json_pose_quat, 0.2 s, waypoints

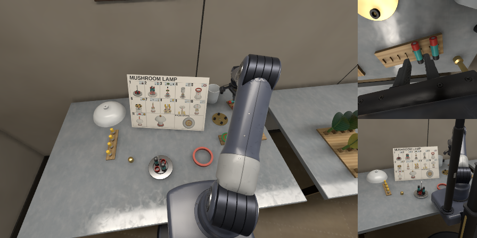R 616 -281 76, 6 -26 -96, 97 24 0, 29. Base. Head -7 53. Camera 16 144 750, 60 -7 -80, -12 -99 0
{"arm": {"position": [0.616, -0.281, 0.076], "rotation": [0.104, 0.609, 0.782, -0.082], "gripper": 0.029}, "base": [0.000, 0.000, 0.000], "head": [-0.121, 0.921]}

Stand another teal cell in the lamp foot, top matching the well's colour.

{"arm": {"position": [0.616, -0.280, 0.076], "rotation": [0.104, 0.609, 0.781, -0.086]}}
